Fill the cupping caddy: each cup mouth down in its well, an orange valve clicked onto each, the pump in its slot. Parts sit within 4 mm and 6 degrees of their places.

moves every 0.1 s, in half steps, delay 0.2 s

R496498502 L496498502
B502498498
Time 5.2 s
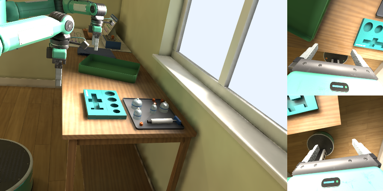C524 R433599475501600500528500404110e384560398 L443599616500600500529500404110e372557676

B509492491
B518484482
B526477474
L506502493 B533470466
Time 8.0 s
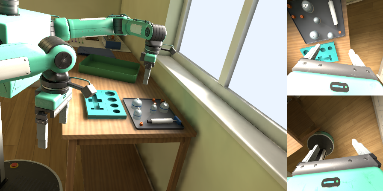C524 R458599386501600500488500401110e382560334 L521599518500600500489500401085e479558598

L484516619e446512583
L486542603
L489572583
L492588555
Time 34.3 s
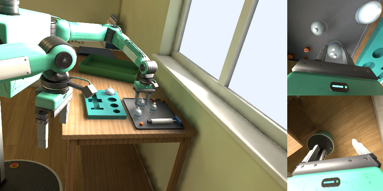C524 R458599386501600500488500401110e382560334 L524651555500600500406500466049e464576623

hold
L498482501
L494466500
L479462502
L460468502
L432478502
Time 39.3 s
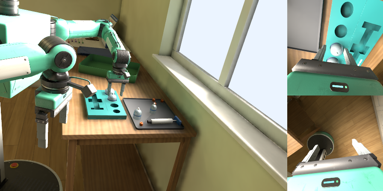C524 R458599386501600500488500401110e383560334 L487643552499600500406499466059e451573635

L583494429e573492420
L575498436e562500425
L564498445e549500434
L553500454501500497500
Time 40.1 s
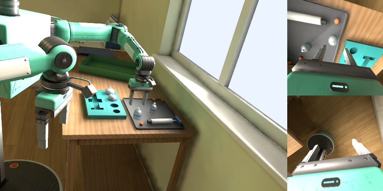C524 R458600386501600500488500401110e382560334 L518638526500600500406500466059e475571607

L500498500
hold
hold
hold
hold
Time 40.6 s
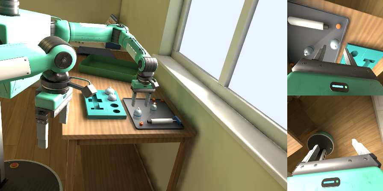C524 R458599386501600500488500401110e382560334 L520638524500600500406500466059e477571605

L500498504
hold
L497500503
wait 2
L496512502
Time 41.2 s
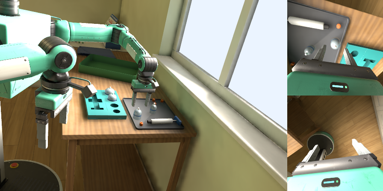C524 R458600386501600500488500401110e382560334 L521638524500600500406500466059e476571605

L494528502
L496544502498500501500
L497552503
L499546503
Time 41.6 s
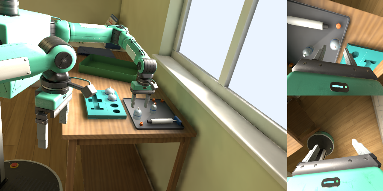C524 R458600386501600500488500401110e382560334 L520640524500600500406500466059e476573605

L498528501
L498512501
L498502501
hold
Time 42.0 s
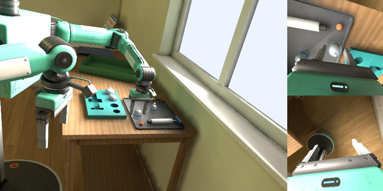C524 R458600386501600500488500401110e382560334 L520651524500600500406500466059e477578605

L498498501500500500479
hold
hold
hold
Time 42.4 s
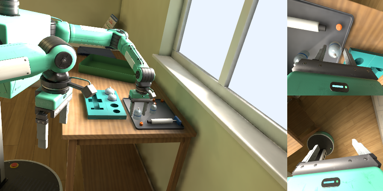C524 R458599386501600500488500401110e382560334 L520651524500600500406500466046e477579605

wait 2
L499480503e499486503
L493462505e498478505
L475460513e491478519
L452466524
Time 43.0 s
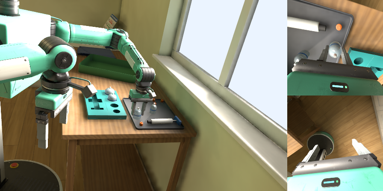C524 R458600386501600500488500401110e382560334 L520651524500600500406500466041e477577605

L427474537
L408486545
L406494545
L419498540500500500500e461496547
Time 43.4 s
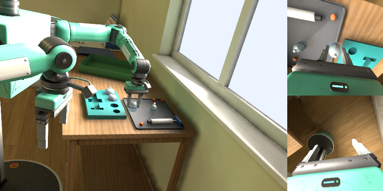C524 R458600386501600500488500401110e382560334 L510642529500600500406500466041e472573612

L436500533
L452500524
L469508515
L485512506
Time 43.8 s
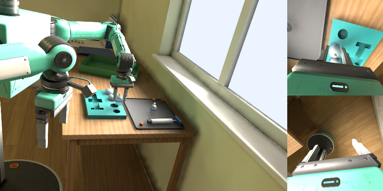C524 R458599386501600500488500401110e382560334 L493642537501600500406501466041e463573624

hold
hold
L498498501
hold
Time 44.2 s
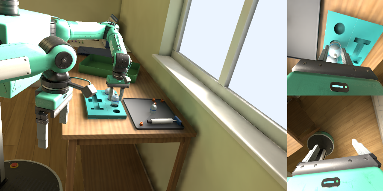C524 R458599386501600500488500401110e383560334 L489644539500600500406500466041e461574626

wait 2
L498502501
L497506499
L497508499
L498508501
L498508501
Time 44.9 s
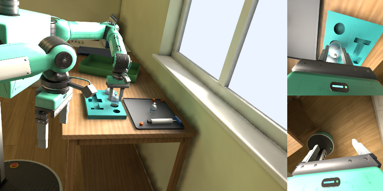C524 R458599386501600500488500401110e383560334 L489644539500600500406500466041e461574626

L498508501
L499508503
L499508503
L498508501
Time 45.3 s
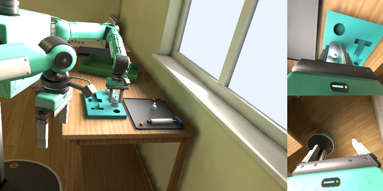C524 R458599386501600500488500401110e383560334 L489646539500600500406500466041e461575626

L498506501
L498506501
L498508501
L498508501
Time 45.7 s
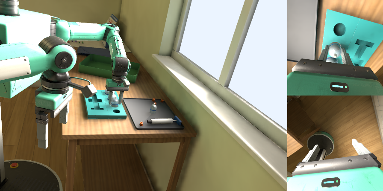C524 R458599386501600500488500401110e382560334 L489648539500600500406500466041e461576626

L498508501
L498506501
L498504501
hold
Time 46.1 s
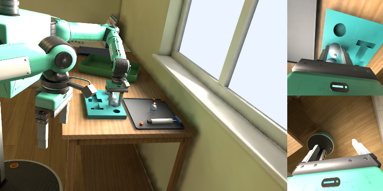C524 R458599386501600500488500401110e383560334 L489650539500600500406500466041e461577626

hold
L498500501
L498498501500500500510
hold
hold
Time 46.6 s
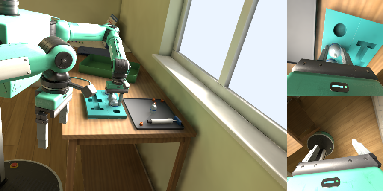C524 R458600386501600500488500401110e383560334 L489651539500600500406500466043e461577626

hold
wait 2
L499480503
L499462503
Re503496501 L505450502e498474501
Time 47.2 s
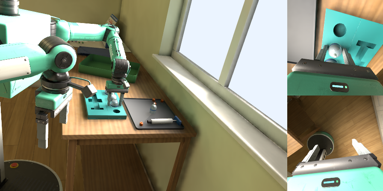C524 R458599386501600500488500401110e383560334 L489650539500600500406500466051e461577626

L517444504e500472500
L544452506e505478496
L574464511e515484483
L597478514e522492476
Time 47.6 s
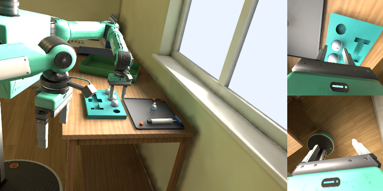C524 R458600386501600500488500401110e382560334 L492639539500600500406500466051e461572626

L610488515e525496472
L611496517e529500466
L610498515e534504458
L599500513e533504458
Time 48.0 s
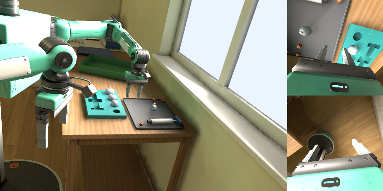C524 R458600386501600500488500401110e382560334 L511635542500600500406500466051e465570622

L583502513e528508463
L570502512e523502467
L551506509e520504470
L530508505e515510479
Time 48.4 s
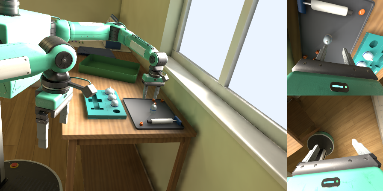C524 R458599386501600500488500401110e382560334 L535635545499600499406499466051e471571614

L514510503e508510488
L503508503
hold
hold
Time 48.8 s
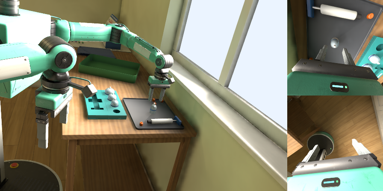C524 R458599386501600500488500401110e382560334 L541637545500600500406500466051e474572609

hold
L498514501
L500532500
L500546500
L498550501
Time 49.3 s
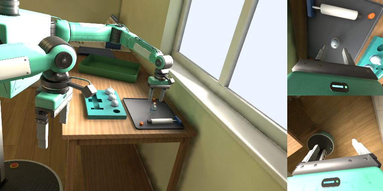C524 R458599386501600500488500401110e382560334 L541638545500600500406500466051e474573609

L497542503502502499500
L497526503
L496512502500500500500
L498502501
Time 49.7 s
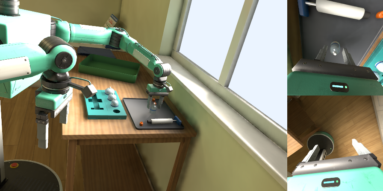C524 R458600386501600500488500401110e382560334 L541648545500600500406500466051e474578608

hold
L498498501500500500480
hold
hold
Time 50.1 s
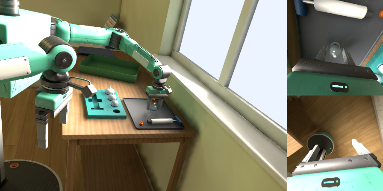C524 R458599386501600500488500401110e382560334 L541651546500600500406500466051e475578608

hold
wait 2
L498480501
L493462499e502480499
L472460490e497474508
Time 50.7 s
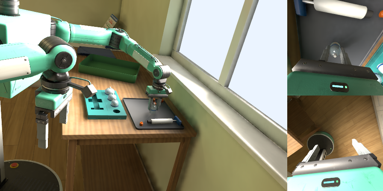C524 R458599386501600500488500401110e382560334 L541651546500600501406500466034e475578608

L446468479
L418478465
L397486454
L389492451
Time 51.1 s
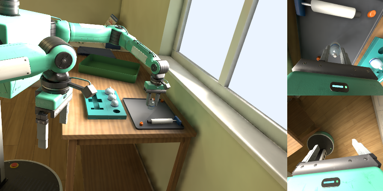C524 R458600386501600500488500401110e382560334 L535644543500600501406500466034e473574611

L386496450498500501500e493496509
L395498455e499498503
Re504498500 L408498460e503500497
L424500469e506502493
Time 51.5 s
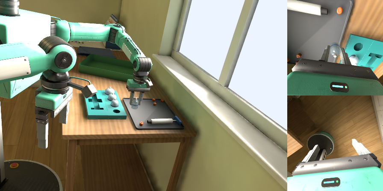C524 R458600386501600500488500401110e382560334 L512642532501600500406501467034e471573614

L443502476e504504494
L466504486e505504496
L482510494e502508495
L495506498e502504495
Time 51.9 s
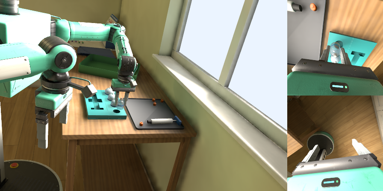C524 R458599386500600500488500401110e382560334 L497642526501600500406501466034e471573614

Le502502499
L498498501
hold
hold
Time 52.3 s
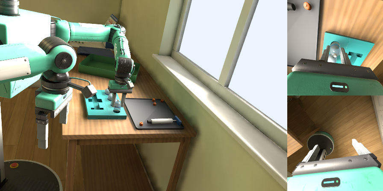C524 R458600386501600500488500401110e382560334 L493644524500600500406500466034e472574613

hold
L499500503
L498504505
L496506506
L497508503
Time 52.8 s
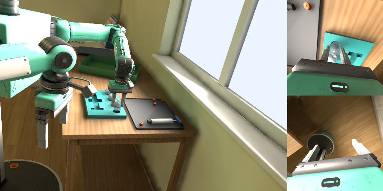C524 R458600386501600500488500401110e382560334 L493644524500600500406500466034e472574613

L499510503
L498510501
L496510502
L499498503
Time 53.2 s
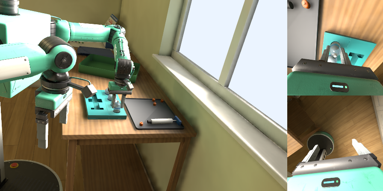C524 R458600386501600500488500401110e382560334 L493646525500600500406500466034e471575613

hold
hold
L496498502
hold
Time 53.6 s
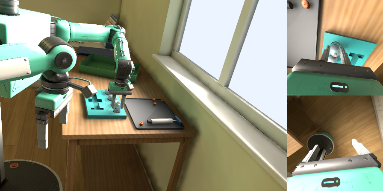C524 R458600386501600500488500401110e382560334 L493646525500600500406500466034e471575613

hold
hold
L498494501
L498490501
L498492501497500499500
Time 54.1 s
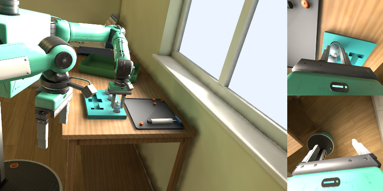C524 R458599386501600500488500401110e382560334 L493646525500600500406500466034e471575614

L497498499495500498500
L497504499
L498508501
L498508501
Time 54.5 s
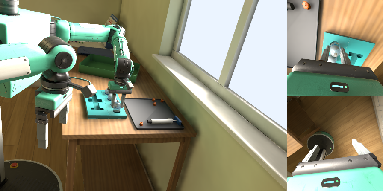C524 R458599386501600500488500401110e382560334 L493645524501600498406500466034e471575614

L498508501
L498510501
L499498503
hold
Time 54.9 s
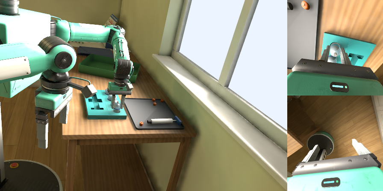C524 R458599386501600500488500401110e382560334 L493646524501600498406500466034e471576614

L497496503
hold
hold
hold
L498498501
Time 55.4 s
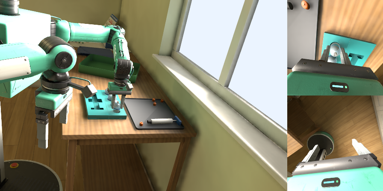C524 R458599386501600500488500401110e382560334 L493646524501600498406500466034e471576614

L498492501
L498488501
L499492503497500499500
L499496503495500498500
L498498501492500497500
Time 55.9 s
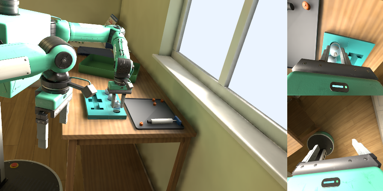C524 R458599386501600500488500401110e382560334 L493645524501600498406500466034e471575614

L498500501492500497500
L499500503492500497500
L499500503492500497500
L498502501
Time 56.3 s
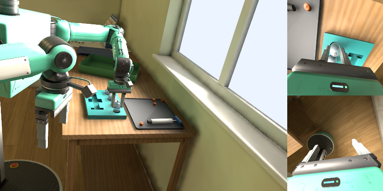C524 R458599386501600500488500401110e382560334 L493645524503600492406500466034e469576617

L498506501
L498510501
L498510501
L498508501
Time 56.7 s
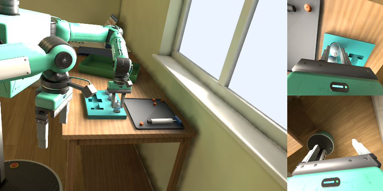C524 R458599386501600500488500401110e382560334 L493646524504599490406500466034e467577619

L499508503
L499508503
L498508501
L498508501
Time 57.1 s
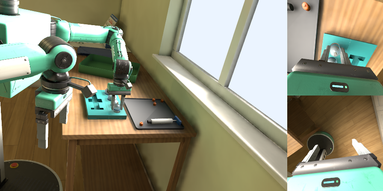C524 R458599386501600500488500401110e382560334 L493648524504599490406500466034e468578618

L498508501
L498506501
hold
L498500501
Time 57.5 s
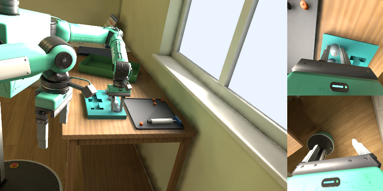C524 R458599386501600500488500401110e382560334 L493651524504599490406500466034e468579618

hold
hold
L498500501500500500510
hold
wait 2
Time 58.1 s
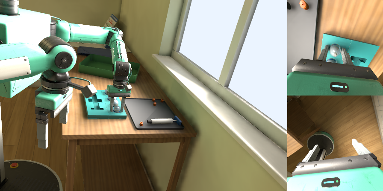C524 R458599386501600500488500401110e382560334 L493651524504599490406500466043e468579618

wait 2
L499482503
L501462502
L504452498
L512454493500500500489e508474492
L538464482502500499500
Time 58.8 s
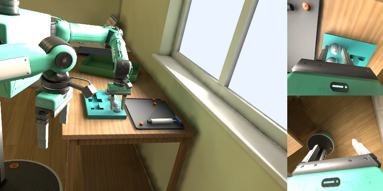C524 R458600386501600500488500401110e382560334 L493648524504599490406500466044e467578619

L565480469505500502500
L585492458508500503500
L596498454510500504500
L591502458510500502500e546498414
